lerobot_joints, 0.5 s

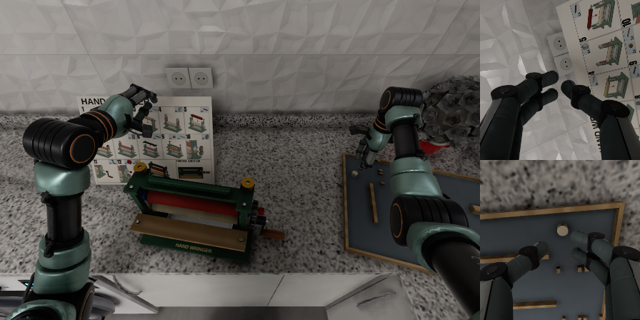R joints 48 19 57 14 -106 7, 621 -409 91, 0 0 -100, 95 -30 0, 25, tips 0 -22 145, 12 21 147, -12 21 147. L joints 17 18 132 23 -75 -12, 598 228 336, 93 -21 -31, -23 35 -91, 3, tips 0 10 145, 12 -10 147, -12 -9 146. Torso joints 798. Base. Head 0 49. Camera 132 1 657, 66 0 -75, 0 -100 0
{"right_j1.pos": 47.8, "right_j2.pos": 19.4, "right_j3.pos": 57.1, "right_j4.pos": 13.6, "right_j5.pos": -106.1, "right_j6.pos": 6.7, "right_grip.pos": 20, "right_thumb_x.pos": 0.0, "right_thumb_y.pos": -21.7, "right_thumb_z.pos": 145.2, "right_index_x.pos": 11.5, "right_index_y.pos": 20.5, "right_index_z.pos": 146.7, "right_middle_x.pos": -11.5, "right_middle_y.pos": 20.6, "right_middle_z.pos": 147.1, "left_j1.pos": 17.2, "left_j2.pos": 17.5, "left_j3.pos": 132.1, "left_j4.pos": 22.9, "left_j5.pos": -74.6, "left_j6.pos": -12.2, "left_grip.pos": 2, "left_thumb_x.pos": 0.0, "left_thumb_y.pos": 10.0, "left_thumb_z.pos": 145.4, "left_index_x.pos": 11.5, "left_index_y.pos": -10.0, "left_index_z.pos": 146.8, "left_middle_x.pos": -11.5, "left_middle_y.pos": -9.4, "left_middle_z.pos": 146.3, "t1.pos": 797.8, "forward.pos": 0.0, "left.pos": 0.0, "turn_left.pos": 0.0, "pan.pos": 0.0, "tilt.pos": 48.7}

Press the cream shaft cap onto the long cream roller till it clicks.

{"right_j1.pos": 48.0, "right_j2.pos": 19.4, "right_j3.pos": 56.9, "right_j4.pos": 13.6, "right_j5.pos": -105.9, "right_j6.pos": 6.6, "right_grip.pos": 20, "right_thumb_x.pos": 0.0, "right_thumb_y.pos": -22.5, "right_thumb_z.pos": 146.0, "right_index_x.pos": 11.5, "right_index_y.pos": 20.3, "right_index_z.pos": 146.7, "right_middle_x.pos": -11.5, "right_middle_y.pos": 20.5, "right_middle_z.pos": 147.1, "left_j1.pos": 17.2, "left_j2.pos": 17.4, "left_j3.pos": 132.0, "left_j4.pos": 22.9, "left_j5.pos": -74.6, "left_j6.pos": -12.3, "left_grip.pos": 2, "left_thumb_x.pos": 0.0, "left_thumb_y.pos": 10.1, "left_thumb_z.pos": 145.4, "left_index_x.pos": 11.5, "left_index_y.pos": -9.7, "left_index_z.pos": 146.1, "left_middle_x.pos": -11.5, "left_middle_y.pos": -10.0, "left_middle_z.pos": 146.2, "t1.pos": 797.7, "forward.pos": -0.1, "left.pos": 0.0, "turn_left.pos": 0.0, "pan.pos": -0.1, "tilt.pos": 48.7}
